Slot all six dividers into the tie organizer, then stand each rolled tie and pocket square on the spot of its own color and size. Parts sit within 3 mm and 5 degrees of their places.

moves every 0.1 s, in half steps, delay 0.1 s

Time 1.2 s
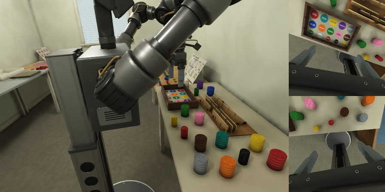C524 R526559415500600500517500402110e546477356 L551559532500600500518500402110e490482544

hold
R507500488500506500500
R518500468500514500500 L500500500
R532500443500526500500
R540500422500534500500e494500412
R546500414500538500500e482494401
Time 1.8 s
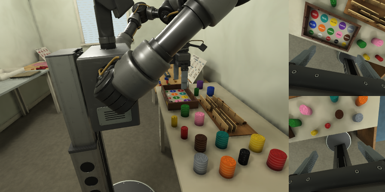C524 R532559405500600500501500400110e546478344 L551560532500600500518500402110e490482545

R545500412500538500500e481502404
R546500414500538500500e482510407
R547500416500538500500e471502413
R547498416498540501500e464500419
R546498414498540501500e460498426
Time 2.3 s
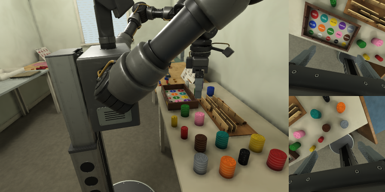C524 R544559382500600500467500406110e540478319 L551559532500600500518500402110e490482545

R546500414499538498500e462502432
R547500416499538498500e460500439
R547500416499538498500e466508445
R547498416498538501500e471512448
R548500413498538501500e469506457
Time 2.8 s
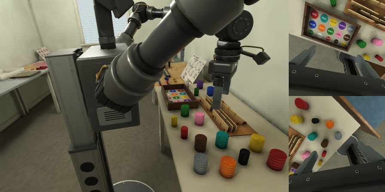C524 R556559360500600501437500423110e531480303 L551559532500600500518500402110e490482545

R548500413498540499500e472508462
R541498426499534498500e480512468
R532498439499524498500
R522500462498514499500
R510500485
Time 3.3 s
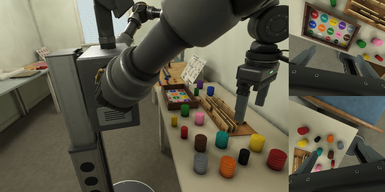C524 R566559343500600501419500441110e526483295 L551559531500600500518500402110e490482545

hold
hold
hold
B501500498
B506500489
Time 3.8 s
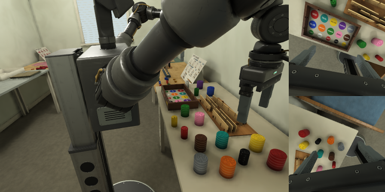C524 R566558343500600500419500442110e526483295 L551559532500600500518500402110e491482544

R502500499 B513500476
R505502496 L506502498 B516500470
R507504496 B512500477
R502502499 L501500498
hold
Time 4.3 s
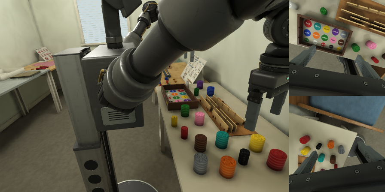C524 R568559334499600500414500448110e523483290 L567560523499600500510500401110e506482541

hold
hold
hold
hold
hold
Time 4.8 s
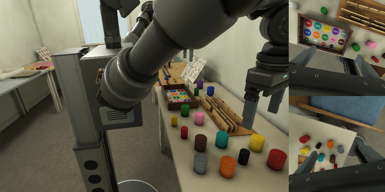C524 R567559335500600500415500448110e523483291 L566560524500600500510500401110e506482542

L496498501
hold
hold
hold
L502500499
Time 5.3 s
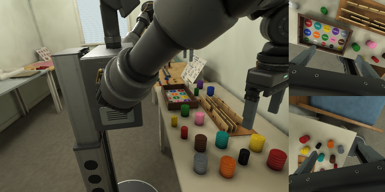C524 R566559335500600500415500448110e523483291 L565559525500600500510500401110e506482542

L497498503
L491494511499498498500
L487492518499496498500
L482490526498494499500e474494510
L479490529498492499500e468492511
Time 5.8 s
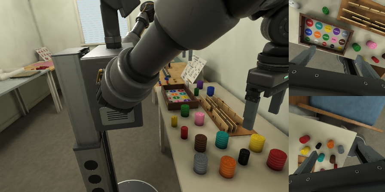C524 R566559335500600500415500448110e523483291 L563558528501600499513499401110e502482544

L474488532498492499500e461492515
L469488536495490497500e456496521
L464488540495490497500e448498523
L458490543493490498500e443500525
L454492542493488496500e439504526
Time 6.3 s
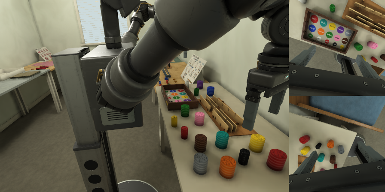C524 R566559335500600500415500448110e523483291 L555555537504600495521494402110e490481549

L450496542491488496500e434510529
L446500538486488496500e430514531
L445506534484488496500e430520531
L444512531482490497500e428528531
L444518522480492497500e430536533
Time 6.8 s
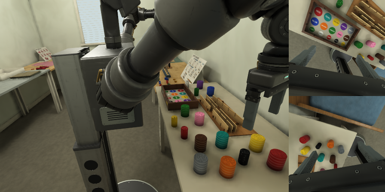C524 R566559335500600500415500448110e523483291 L541556547509598483531481407110e471485557

L446524514478492496500e430542533
L449530504476494495500e434550531
L455536494474498495500e440556530
L460540484472500496500e446564530
L468542474471504494500e456572529
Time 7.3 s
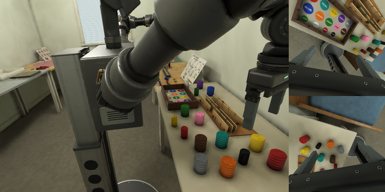C524 R566558335500600500415500448110e523483291 L528564547514591462533459415110e455499565

L474544466469508494500e465580529
L483544457469510492500e476580526
L492546450471514492500e488582524
L503548445476520488500e505588524
L514548446479524485500e519590522
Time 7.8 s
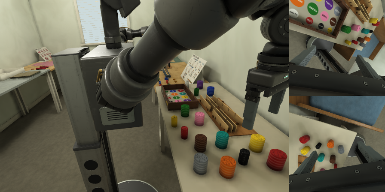C524 R566558335500600500415500448110e523483291 L525576536515577438519436425110e450521572

L523550443482526482500e532586516
L531550441486530481500e548580513
L536548438492534479500
Re499500498 L541544434495536476500e570560505
L543538432499538475500e577548501
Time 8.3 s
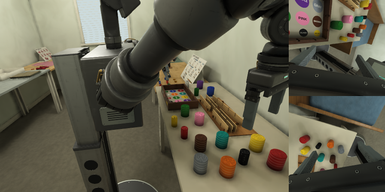C524 R566558335500600500415500448110e523483291 L533588521509567427488428432110e462541575

L546532429503542474500e590536493
L543528432507542475500e593520492
L540520436510540476500e587504485
L535516442514542477500e593492482
L533512449516542477500e590478480
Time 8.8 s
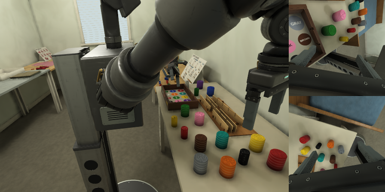C524 R566559335500600500415500448110e523483291 L544595503497572430448439440110e486545572

L532508458519540478500e582470472
L529504465521540477500e577460472
L526502474523540479500e572452469
L525500485524538481500e564444469
L525496493526534482500e558440464
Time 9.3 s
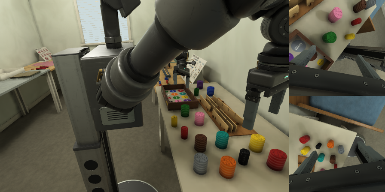C524 R566559335500600500415500448110e523483291 L551596495489585448419462455110e506534565

L525492501526532482500e548438465
L524490510526530482500e540434464
L521488515527528484500e530432466
L520484519527524486500e526434466
L519482524526522488500e520438467
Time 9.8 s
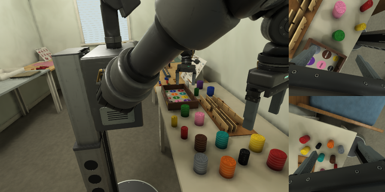C524 R566559335500600500415500448110e523483291 L557594498492596472406483472110e515517556

L520480526524520489500e516442468
L517480524522518490500e511448472
L515480525520514490500e507452473
L511482524519512493500e504458476
L510482522517510495500e502464479
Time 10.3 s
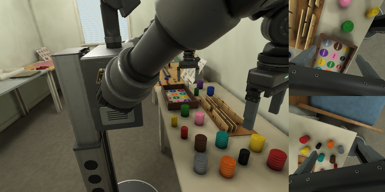C524 R566559335500600500415500448110e523483291 L561589504497600491401496484110e518504549

L509484518513508496500e501472483
L508486514510506497500e501478487
L503490512508504498500e498484492
L502496508e499490496
hold
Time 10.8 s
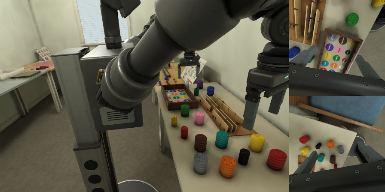C524 R566559335500600500415500448110e523483291 L563586508500600500401500489110e518499546

hold
hold
hold
L518512491499500498460
L540526480499500498460
L566542471500500500460
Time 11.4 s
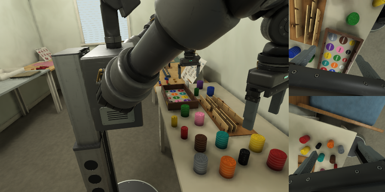C524 R566558335500600500415500448110e523483291 L565587507500600500401500489110e521500544

L583554464
L590560459
L590560459501500498460
L590560459501500498460e569542422
L590560459499500498460e565542415
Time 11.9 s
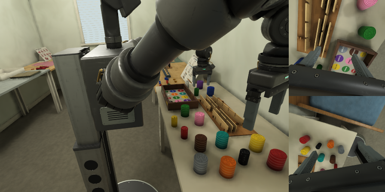C524 R566559335500600500415500448110e523483291 L587601497500600500401500489070e540510526

L594560458499500498460e563560413
L592560459499500498466e558576413
L590562459
L587560463
L572546469
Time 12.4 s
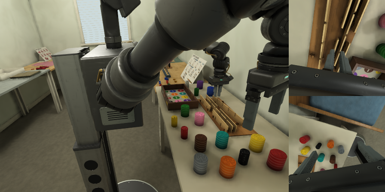C524 R566559335500600500415500448110e523483291 L610617487499600499401499489014e555528501

L553532474
L530516487e510544441
Le506522477
L501500502
hold
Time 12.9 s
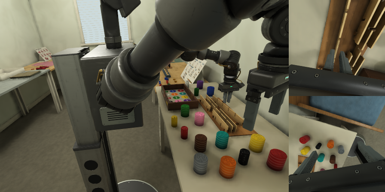C524 R566559335500600500415500448110e523483291 L620623483500600500401500489014e558538487

hold
L501512498
L501528498
L500542500
L501544502
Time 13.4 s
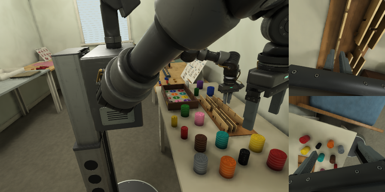C524 R566559335500600500415500448110e523483291 L620627483500600500401500489014e558541486

L500540500
L500532500
L498522501
L500512500
L500504500
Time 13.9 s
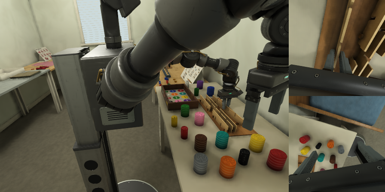C524 R566559335500600500415500448110e523483291 L619635483500600500401500489014e558547484

hold
L500500500500500500486
hold
hold
hold
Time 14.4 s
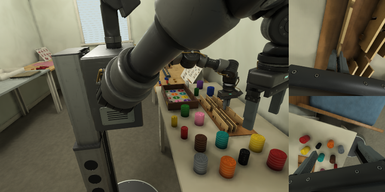C524 R566559335500600500415500448110e523483291 L620635483500600500401500489004e558548484

hold
hold
L500478500
L499454502
L492428509502500499500
L479418521
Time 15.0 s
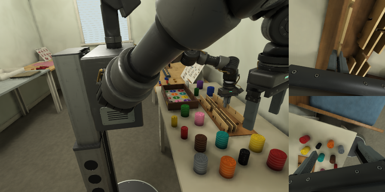C524 R566559335500600500415500448110e523483291 L619628483500600500401500489004e558541488

L456436544
L436466566499502502500
L425488578
L421496581498502501500e450468625
L420500577500502500500e445476614
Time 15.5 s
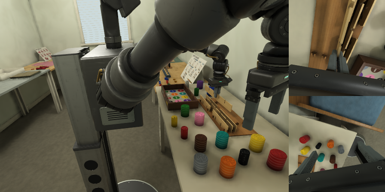C524 R566559335500600500415500448110e523483291 L604619499501600500400501490004e549527518

L420500577500504500500e444484601
L422500576
L423500578
L423502578501502502500
L423500580
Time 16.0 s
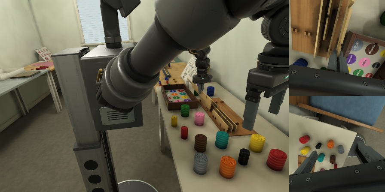C524 R566559335500600500415500448110e523483291 L584619519501600500400501493004e533525543

L423498578501502502500
L422498576498504501500
L424500576e420498561
L428502575500502500500
L442504560
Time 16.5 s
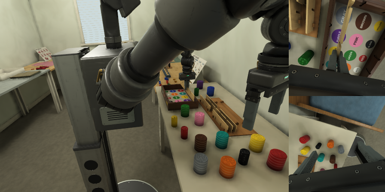C524 R566559335500600500415500448110e523483291 L564619539501600500400501495004e512525560

L460506541
L479504521501500502500
hold
L500500500
hold
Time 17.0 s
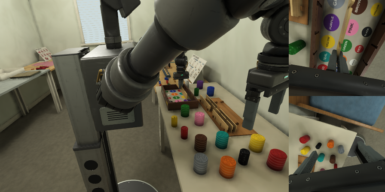C524 R566559335500600500415500448110e523483291 L559620545500600500400500495004e506526563

hold
L500504500
L500512500502502499500
L502522501504502501500
L501530502
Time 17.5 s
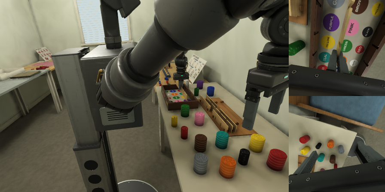C524 R566559335500600500415500448110e523483291 L559622545500600502400500496004e507527563

L500530500
L498526501
L500518500e501516502
L499512498e501520502
L499508498
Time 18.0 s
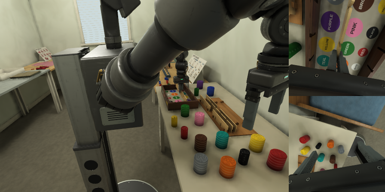C524 R566558335500600500415500448110e523483291 L559628545500600502400500496004e508531563

L499508496
L499510496
L499512498
L500516500498500501500
L500518500
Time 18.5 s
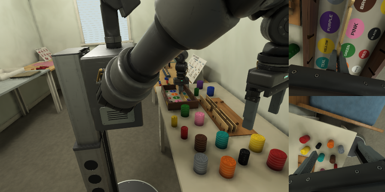C524 R566559335500600500415500448110e523483291 L559631545500600501400500496004e509533563

L500516500498500499500
L500514500
hold
L500502500
hold
hold
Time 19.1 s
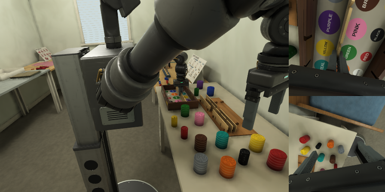C524 R566559335500600500415500448110e523483291 L559634545500600500400500496004e509535563

L500502500500500500510
hold
hold
hold
L500498500
hold
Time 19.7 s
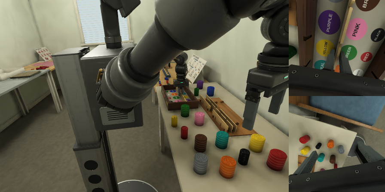C524 R566559335500600500415500448110e523483291 L559634545500600500400500496014e509535563

L500494500
L500482500
L500464500
L501436498
L505416490
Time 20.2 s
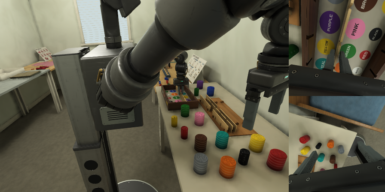C524 R566559335500600500415500448110e523483291 L559629545500600500400500496014e507532564

L521430458e524458481
L541460424501500502500
L555484401
L559496396501500502497
L558502398
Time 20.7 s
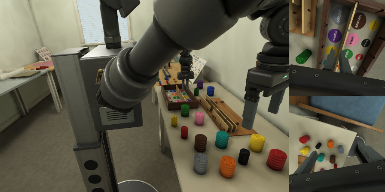C524 R566559335500600500415500448110e523483291 L568617529500600500400500496014e520525554

L556502399
L556500397e574496425
L558498396e570496419
L559498396e565496415
L558500396
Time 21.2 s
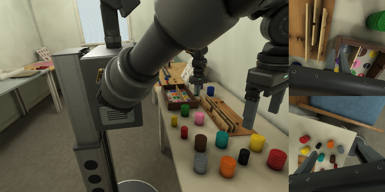C524 R566559335500600500415500448110e523483291 L583617502499600500400500496011e540525534

L558500398
L556500399
L556504399499502498500
L552510404
L537526433
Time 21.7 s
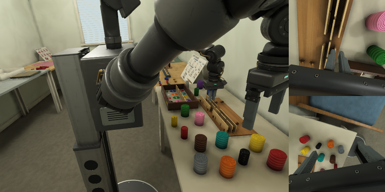C524 R566558335500600500415500448110e523483291 L597617476500600500400500496011e553528508

L520538467
L506530492
hold
hold
hold
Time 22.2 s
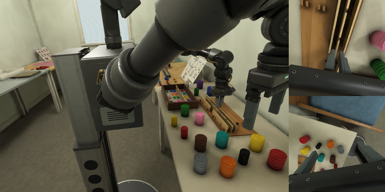C524 R566558335500600500415500448110e523483291 L601623469500600500400500497011e555532503

hold
hold
L500520500
L500540500
L500552500
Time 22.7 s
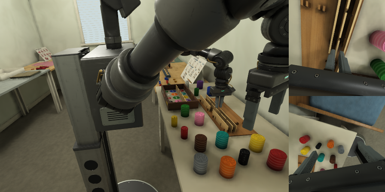C524 R566559335500600500415500448110e523483291 L601626469500600500400500497011e555535502

L500546500
L500532500
L500514500e501504496
L500504500
hold
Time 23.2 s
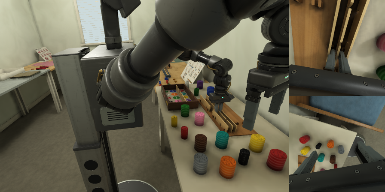C524 R566558335500600500415500448110e523483291 L601634469500600500400500497011e556539501

hold
L500500500500500500489
hold
hold
hold
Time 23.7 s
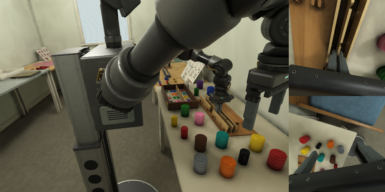C524 R566559335500600500415500448110e523483291 L601634469500600500400500497004e556539501

hold
hold
L500478500
L499456502
L492428509
L481416520
